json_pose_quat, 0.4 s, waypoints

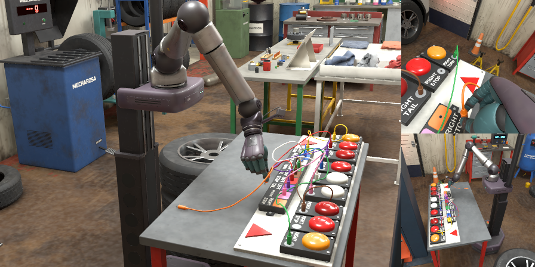R 513 -245 120, 33 1 -94, 7 -100 1, 0, tips 13 37 124, 17 58 126, 7 45 63, -10 43 56, -22 42 51. Base. Camera 877 -1640 764, -37 87 -33, 92 38 -2
{"arm": {"position": [0.513, -0.245, 0.120], "rotation": [0.002, -0.985, -0.033, -0.167], "gripper": 0.000, "thumb": [0.013, 0.037, 0.124], "index": [0.017, 0.058, 0.126], "middle": [0.007, 0.045, 0.063], "ring": [-0.010, 0.043, 0.056], "little": [-0.022, 0.042, 0.051]}, "base": [0.000, 0.000, 0.000]}

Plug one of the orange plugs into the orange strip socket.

{"arm": {"position": [0.532, -0.260, 0.105], "rotation": [0.056, -0.946, -0.174, -0.267], "thumb": [0.020, 0.063, 0.113], "index": [0.020, 0.033, 0.114], "little": [-0.021, 0.041, 0.052]}}
